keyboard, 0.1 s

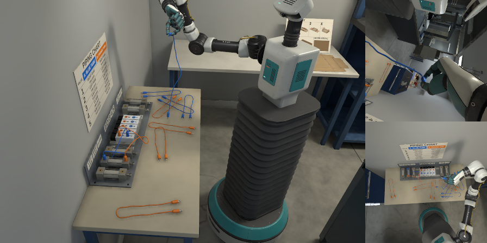R -48 472 1276, -36 48 -80, 91 0 -40, 1, tips 15 35 124, 16 58 125, 6 46 62, -10 43 56, -22 42 51. Base. Camera 1864, 1 61 79, 100 -2 0

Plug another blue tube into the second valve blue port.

> r3 w1 x1
